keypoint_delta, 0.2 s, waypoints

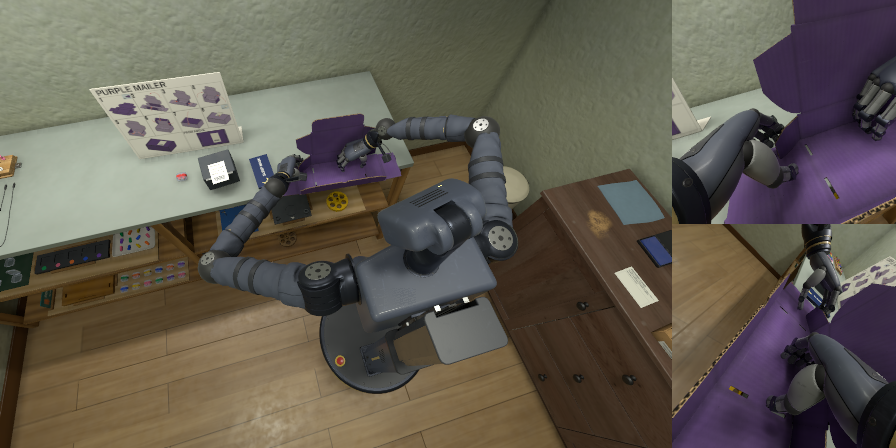R 85 992 743, -3 100 9, -98 -1 -20, 63, tips 15 7 125, 21 86 126, 4 85 125, -12 86 122, -28 88 109. L -113 978 715, 43 83 36, 20 31 -93, 42, tips 15 -19 124, 21 -78 126, 4 -75 125, -13 -76 122, -27 -78 109. Base. Camera 1810, 2 90 44, 100 -2 0

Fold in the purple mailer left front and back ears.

R500513499502498499511502500t501503500i501499500m500500500r500500500l500500500 L527497485483507503485510495t500500500i500503500m500500500r500500500l500500500 B500500500
